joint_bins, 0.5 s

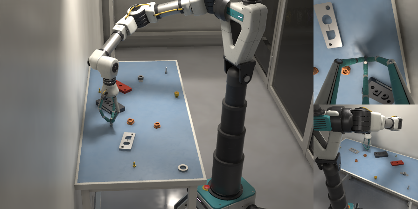R joints 69 43 -91 74 -102 71 -73, 566 -235 889, 0 0 -100, 28 -96 0, 8, tips 0 -11 199, 8 5 199, -9 5 199. Torso joints 527. Base. Camera 1282 1504 2113, -42 -75 -52, -88 48 1

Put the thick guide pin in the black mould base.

136 181 128 199 88 110 158 0 128 128 128 128 128 128 128 128 128 128 128 128 128
